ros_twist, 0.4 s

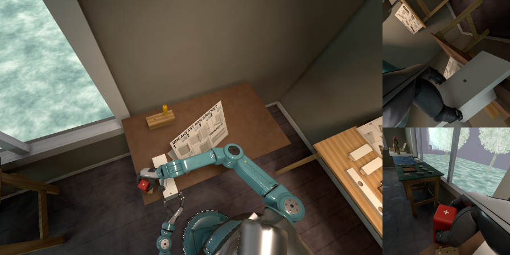R 537 147 994, -19 52 -83, 94 33 -1, 35, tips 11 21 123, 21 70 125, 5 73 126. L 428 68 856, 95 -30 -8, 30 95 1, 69, tips 16 -6 125, 20 -90 125, 5 -91 125. Base. Camera 328 107 1910, 31 -34 -89, -64 -77 7

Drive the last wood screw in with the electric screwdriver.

right_twist: {linear: {x: 0.003, y: -0.005, z: -0.013}, angular: {x: -0.01, y: 0.03, z: 0.00}}
right_gripper: {position: 0.020}
right_thumb: {thumb_x: 0.000, thumb_y: 0.000, thumb_z: 0.000}
right_index: {index_x: 0.000, index_y: 0.000, index_z: 0.000}
right_middle: {middle_x: 0.000, middle_y: 0.000, middle_z: 0.000}
left_twist: {linear: {x: 0.000, y: 0.000, z: 0.000}, angular: {x: 0.00, y: 0.00, z: 0.00}}
left_gripper: {position: 0.055}
left_thumb: {thumb_x: 0.000, thumb_y: 0.000, thumb_z: 0.000}
left_index: {index_x: 0.000, index_y: 0.000, index_z: 0.000}
left_middle: {middle_x: 0.000, middle_y: 0.000, middle_z: 0.000}
cmd_vel: {linear: {x: 0.000, y: 0.000}, angular: {z: 0.000}}
